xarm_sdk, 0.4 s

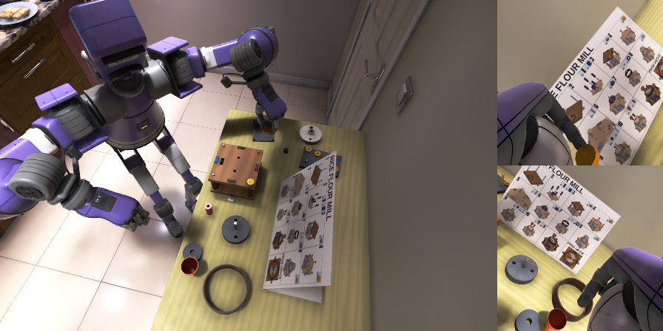R 458 -216 1163, 0 0 -100, 80 61 0, 28, tips 15 17 124, 15 76 125, 6 44 74, -10 40 66. L 470 240 1163, 1 0 -100, -100 -10 -1, 10, tips 15 -29 124, 16 -63 125, 7 -45 63, -10 -43 56. Base. Camera 831 -182 1786, -40 38 -83, 68 74 1
right.set_servo_cartesian([458.3, -215.5, 1162.7, -179.8, -0.1, 127.3])
right.set_gripper_position(247)
right.move_thumb(14.9, 17.2, 124.3)
right.move_index(15.2, 76.4, 125.3)
right.move_middle(6.3, 43.8, 73.9)
right.move_ring(-9.8, 40.4, 65.8)
left.set_servo_cartesian([470.1, 240.0, 1162.8, -179.7, 0.0, -84.3])
left.set_gripper_position(92)
left.move_thumb(15.3, -28.5, 123.9)
left.move_index(15.7, -62.9, 125.2)
left.move_middle(6.9, -44.8, 63.3)
left.move_ring(-10.0, -42.8, 56.3)
base.move(0.0, 0.0, 0.0)

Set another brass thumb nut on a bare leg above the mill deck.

right.set_servo_cartesian([458.1, -215.2, 1162.7, -179.8, -0.1, 127.3])
right.move_thumb(15.0, 17.1, 124.3)
right.move_middle(6.3, 43.8, 73.6)
right.move_ring(-9.8, 40.4, 65.9)
left.set_servo_cartesian([458.0, 215.5, 1162.6, -180.1, -0.2, -87.0])
left.set_gripper_position(0)
left.move_thumb(16.3, -33.5, 122.9)
left.move_index(16.0, -57.8, 123.9)
left.move_middle(6.9, -44.8, 62.9)
left.move_ring(-10.0, -42.6, 56.5)
base.move(-0.1, 0.0, 0.0)
